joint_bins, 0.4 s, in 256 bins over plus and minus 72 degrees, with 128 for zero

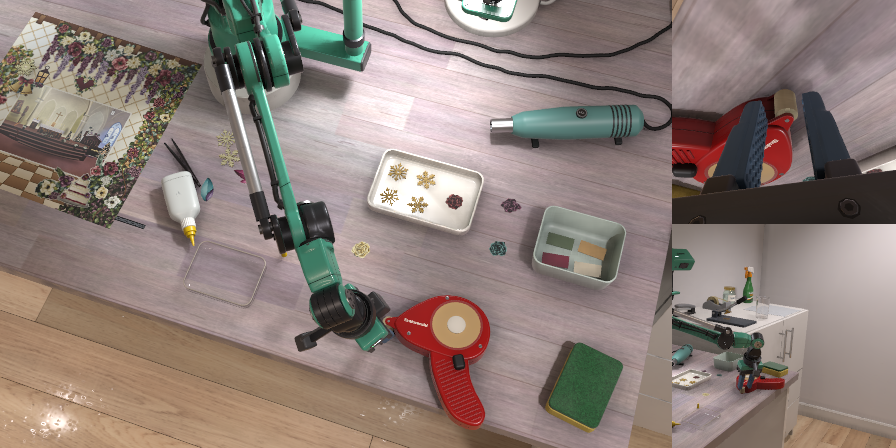R joints -35 70 108 19 96 -107, 342 310 42, -28 20 -94, -60 -80 1, 23. Camera 686 422 1101, -40 -18 -90, -33 94 -4

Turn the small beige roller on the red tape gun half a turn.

127 130 133 128 128 129 78
